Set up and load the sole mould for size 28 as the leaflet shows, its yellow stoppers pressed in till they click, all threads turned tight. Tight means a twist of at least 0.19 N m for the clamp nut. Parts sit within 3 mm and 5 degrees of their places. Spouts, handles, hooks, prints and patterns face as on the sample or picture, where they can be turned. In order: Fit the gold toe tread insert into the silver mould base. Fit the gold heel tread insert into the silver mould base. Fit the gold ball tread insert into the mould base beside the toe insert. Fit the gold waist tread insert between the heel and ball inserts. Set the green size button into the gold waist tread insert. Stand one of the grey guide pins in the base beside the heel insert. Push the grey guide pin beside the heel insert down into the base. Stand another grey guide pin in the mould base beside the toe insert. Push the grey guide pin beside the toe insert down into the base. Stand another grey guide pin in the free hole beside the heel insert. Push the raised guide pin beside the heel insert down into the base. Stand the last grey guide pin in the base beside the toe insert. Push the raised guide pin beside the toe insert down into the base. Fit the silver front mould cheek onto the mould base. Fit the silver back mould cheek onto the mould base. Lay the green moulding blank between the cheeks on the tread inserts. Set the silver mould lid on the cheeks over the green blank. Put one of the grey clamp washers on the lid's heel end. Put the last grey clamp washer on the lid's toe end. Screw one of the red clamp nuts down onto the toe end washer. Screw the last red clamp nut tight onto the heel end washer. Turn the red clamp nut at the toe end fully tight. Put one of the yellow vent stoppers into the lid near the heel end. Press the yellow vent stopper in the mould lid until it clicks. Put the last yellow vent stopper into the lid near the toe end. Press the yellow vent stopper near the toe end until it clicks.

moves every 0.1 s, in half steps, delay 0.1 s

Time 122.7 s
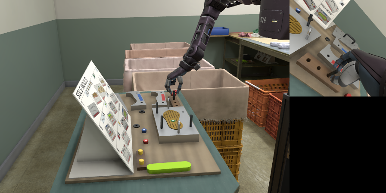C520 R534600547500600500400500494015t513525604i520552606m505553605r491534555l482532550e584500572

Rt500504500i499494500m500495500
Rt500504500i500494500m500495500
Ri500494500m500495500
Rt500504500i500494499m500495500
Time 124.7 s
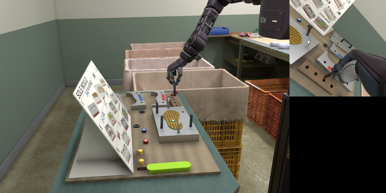C520 R534587541500600500400500491001t513531604i520542606m506545606r492535549l482534544e590493574

R514486401498488500500
R514500403498482500500
R514504409498476500500
R514504407498474502500e455528486
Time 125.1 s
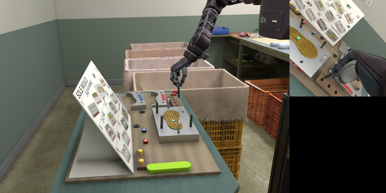C520 R537586523500600499402500480001t513530604i520542606m506545606r492535549l482534544e585498572

R512502403498478502500
R507508412500484500500
R506520428500490498500
R504528456500494500500i500498499m499495497
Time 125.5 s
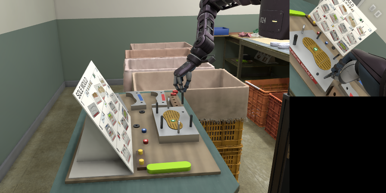C520 R538588507499600499405499468001t513530604i520542606m506545606r492535549l482534544e574505568

R502526480
R502516494
R502506498
hold
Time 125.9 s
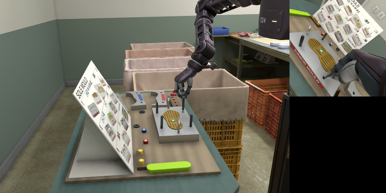C520 R539591504499600499405499467000t513530604i520541605m505545605r492535549l482534544e572508566

hold
hold
Re518508505
Re528516506
Ri500501500e532518507
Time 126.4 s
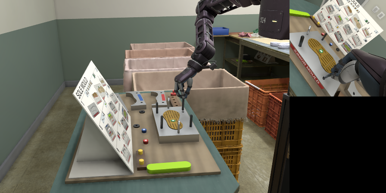C520 R538591504499600499405499467000t513530604i520541605m505545605r492535549l482534544e574509567

Re530516506
Re530516506
Re528518504
Re530518504
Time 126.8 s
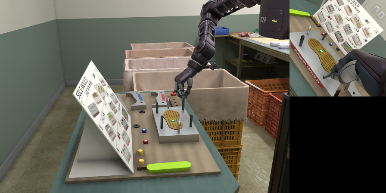C520 R539591504499600499405499467000t513530604i520541605m505545605r492535549l482534544e580513568

Re530518502
Re530520500
Re532522501
Re534524499
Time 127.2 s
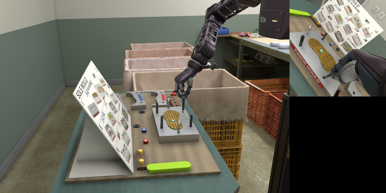C520 R539591504499600499406499467000t513530604i520541605m505545605r492535549l482534544e585517568

Re536526497
Re539528495
Re543532491
Re547536488
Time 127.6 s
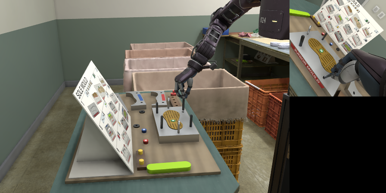C520 R539591504499600499406499467000t513530604i520541605m505545605r492535549l482534544e593522567

Re551540484
Re539532485
hold
hold
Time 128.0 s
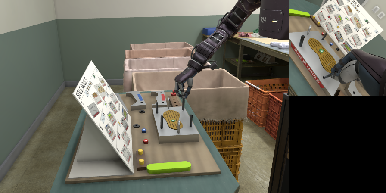C520 R539591504499600499405499467000t513530604i520542605m505545605r492535549l482534544e600528564

R498500498
hold
hold
R498504496502500500500
R498506496504502498500
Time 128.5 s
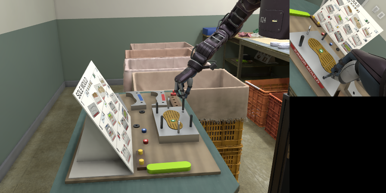C520 R539591504499600499405499467000t513530604i520542605m505545605r492535549l482534544e600529564

R498506496
R498502496
hold
hold
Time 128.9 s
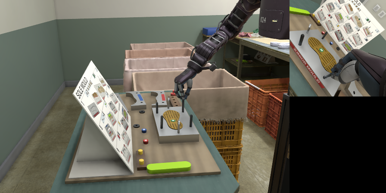C520 R538592504500600500405500468000t513530604i520542605m505545605r492535549l482534544e600530563

hold
R500502498t501509497i499499500
R500504500502498500500
R500506500
R500508498
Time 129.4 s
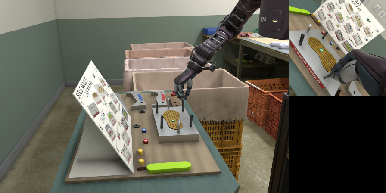C520 R538593504500600501405500468000t513531604i520543606m505545605r492535549l482534544e600530563

R500508498
R500510498
hold
hold
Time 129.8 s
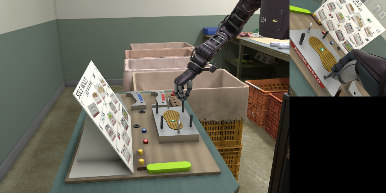C520 R538594504499600501406500467000t513532604i520543606m505545605r492535549l482534544e600531563

hold
R500496500
R500488498t499507498i499496498
R500488498t500507499i498494498
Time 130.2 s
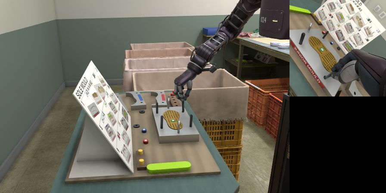C520 R538593504500600501405500467000t513532604i520544606m505545605r492535549l482534544e600530563

hold
hold
hold
hold
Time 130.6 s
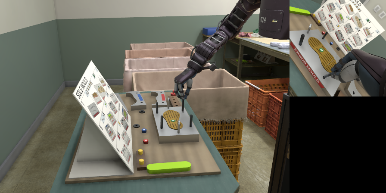C520 R538592504500600501405500467000t513531605i520543606m505545605r492535549l482534544e600530563

R500500498502500502500
R502502498t501508497i499496498m500496498
hold
hold
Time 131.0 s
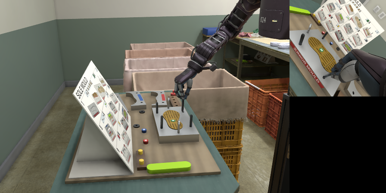C520 R539592504499600502405499467000t513531605i520542606m505545605r492535549l482534544e600530563

hold
R500502498t501506498i501500500m500497499
R500504498i500501500l501500501
R500506498502500500500r500500501
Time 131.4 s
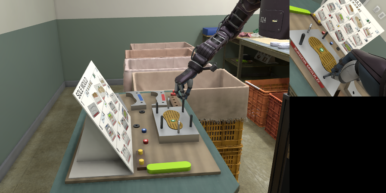C520 R539593504499600502405499467000t512531604i520541605m505545606r492535549l482534544e600531563

R500508498t501507498m500496498
R500508498
R500508498
R500506498
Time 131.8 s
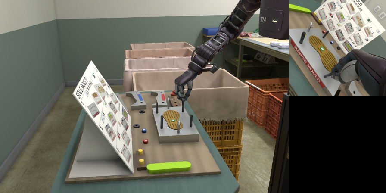C520 R539594504498600503405499467000t512531604i520541605m505545605r492535549l482534545e601531562

hold
Rt502508498
Rt502508497m500496498
Rt502509497i500499500m500495498r500500499
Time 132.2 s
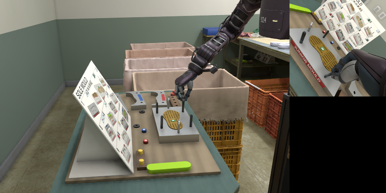C520 R539594504498600503405499467000t512531604i520541605m505545605r492535550l482534545e601532562

R498500498
Rr500501499l500500499
hold
hold
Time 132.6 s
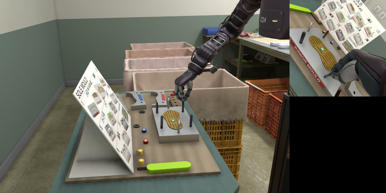C520 R538594504499600503405499467000t513531604i520543606m505545606r492536549l482534544e600532562

R500500498
hold
hold
hold
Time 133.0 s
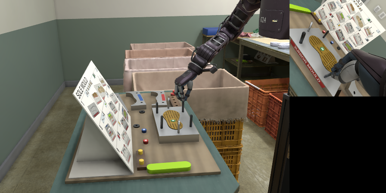C520 R539594504499600503405499467000t513531604i520543606m505545606r492536548l482534544e601532562

hold
Rt501504499i500499500m500497499
Rt500499500i500499500m500499500
Rt500498500i500502500m500502500
Rt500496500i500505501m500504500
Rt500492500i500513500m500510500r500500501l500500501
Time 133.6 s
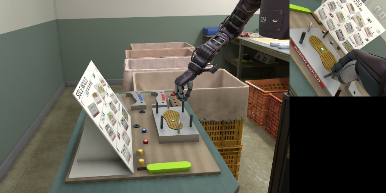C520 R539594504499600503405500467004t513529604i521544606m505547606r492536548l482534544e601532562

Ri500516499m500510499
Rt500497500i499509498m500506499r500497503l500499504
Ri499502499m500501499r500498504
Rm500499500r500499502
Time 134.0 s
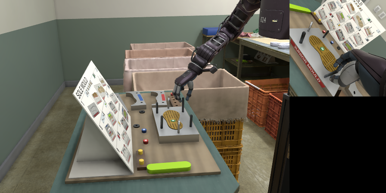C520 R539594504499600503405500467020t513524604i520557605m505556605r492534551l482533547e601532562

Rr500500502
R503500488498500500500i500499500r500500502l500500501
R508500473496500498500
R517502467496500498500r500500502l500500501
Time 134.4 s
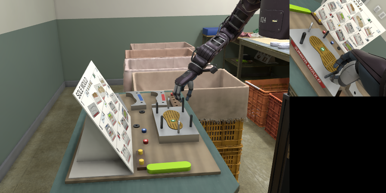C520 R539594502499600501405500467018t513524604i520555605m505555605r492534554l482533548e601533561

R520504474l501500501
R523508488r500500501
R524512500
R520512506l500500501
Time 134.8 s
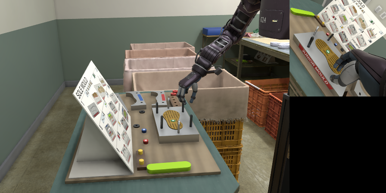C520 R543595499500600500405500467018t513524604i520555605m505555605r492534555l482533549e604535560

R512514505
R504514502
R502514498
R500514498
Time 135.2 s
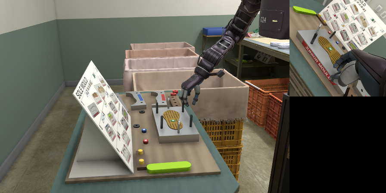C520 R545598500500600500405500467018t513524604i520555605m505555605r492534555l482533550e605535560

R500514498
R500518500
R500522500
R500526500r499500501
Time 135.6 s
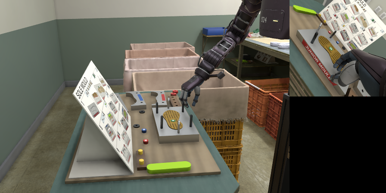C520 R545599500498600501406498467018t513524604i520555605m505555605r492533555l482533550e606536559

R500528498
R502528498
R502528500r500501501
R502526500
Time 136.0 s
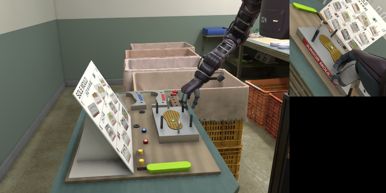C520 R545602500497600501406498467018t513524604i520555605m505555605r491533555l482533550e607537558

R502520500498500494500
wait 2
R504514500
hold
R504512502
